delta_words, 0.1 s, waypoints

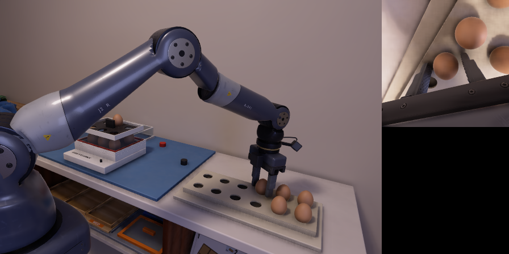R 237 381 658, 0 100 -1, 37 -1 -93, 56. Base. Camera 426, 2 29 96, 100 -6 0

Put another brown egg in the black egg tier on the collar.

R right 0 tipaway 1 close 22 B500500500
